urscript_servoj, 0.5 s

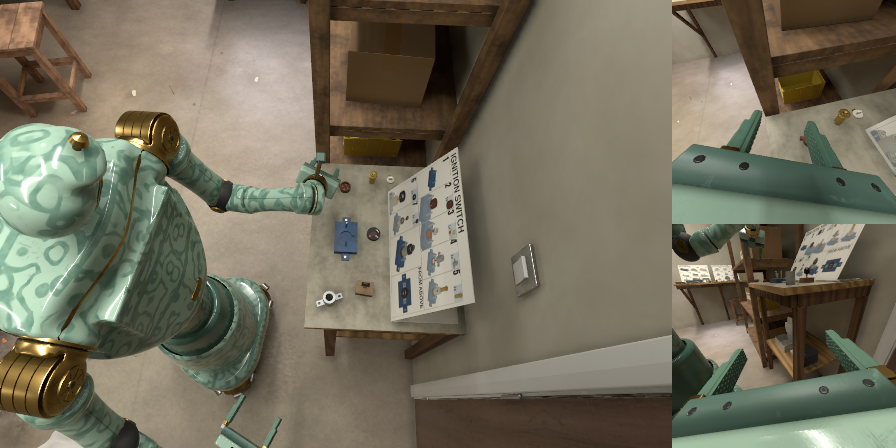R joints 4 20 6 49 146 -110 78, 336 -251 747, 32 94 -7, 94 -30 18, 110. L joints 13 7 -4 113 73 140 -5, 399 421 949, 5 83 -56, 95 -22 -23, 60. Torso joints 368. Base. Camera 520 -196 1939, -5 41 -91, 99 17 2
servoj([0.0718, 0.3570, 0.1083, 0.8585, 2.5514, -1.9239, 1.3606]) # right
rq_move(0) # right
servoj([0.2344, 0.1169, -0.0646, 1.9725, 1.2810, 2.4409, -0.0805]) # left
rq_move(116) # left
set_torso([0.368])
set_base([0.000, 0.000, 0.0000])

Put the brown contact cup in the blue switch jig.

servoj([0.0704, 0.3572, 0.1084, 0.8618, 2.5522, -1.9238, 1.3620]) # right
servoj([0.5159, -0.0870, 0.3453, 1.6807, 1.3413, 2.4593, 0.0374]) # left
rq_move(123) # left
